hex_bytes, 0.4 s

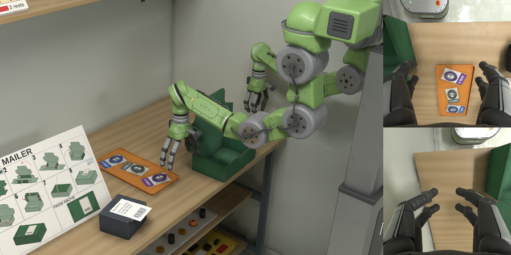R 299 954 1966, 0 100 0, -65 0 -76, 34, tips 19 -25 147, 18 25 147, -18 24 146, -18 -24 146. L -18 961 1566, 0 100 0, -65 0 -76, 125, tips 18 71 147, 18 -70 147, -18 -70 147, -18 70 147. Base. Camera 1091, 1 47 88, 100 -3 0

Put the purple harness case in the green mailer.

800800800800800800BAF80080080080080080080080080080080080080080080080080080002E80080080080080080080080080080080080085682E7EC
